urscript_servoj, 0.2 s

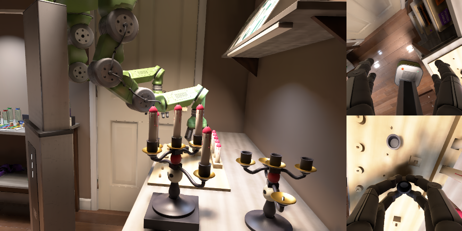R joints 5 -17 60 56 44 -123 68, 480 -231 877, 0 1 -100, 87 -50 0, 6, tips 18 -11 146, 18 11 146, -18 10 146, -18 -11 146. L joints -2 -5 83 21 137 123 -120, 546 181 966, 0 0 -100, 17 -99 0, 126, tips 18 74 147, 18 -74 147, -18 -74 147, -18 74 147. Torso joints 786. Base. Camera -342 -1008 1217, 64 75 -17, 76 -65 4
servoj([0.0916, -0.2974, 1.0520, 0.9846, 0.7606, -2.1546, 1.1787]) # right
rq_move(242) # right
set_thumb([0.018, -0.011, 0.146]) # right
set_index([0.018, 0.011, 0.146]) # right
set_middle([-0.018, 0.010, 0.146]) # right
set_ring([-0.018, -0.011, 0.146]) # right
servoj([-0.0368, -0.0873, 1.4527, 0.3629, 2.3985, 2.1423, -2.1029]) # left
rq_move(0) # left
set_thumb([0.018, 0.074, 0.147]) # left
set_index([0.018, -0.074, 0.147]) # left
set_middle([-0.018, -0.074, 0.147]) # left
set_ring([-0.018, 0.074, 0.147]) # left
set_torso([0.786])
set_base([0.000, 0.000, 0.0000])

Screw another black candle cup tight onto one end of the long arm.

servoj([0.2058, -0.2905, 1.1226, 0.9682, 0.8233, -2.2581, 1.1294]) # right
rq_move(255) # right
set_thumb([0.018, -0.008, 0.144]) # right
set_index([0.018, 0.005, 0.144]) # right
set_middle([-0.018, 0.005, 0.144]) # right
set_ring([-0.018, -0.006, 0.144]) # right
servoj([-0.0368, -0.0886, 1.4538, 0.3635, 2.3982, 2.1425, -2.1030]) # left
set_base([0.000, 0.000, 0.0002])
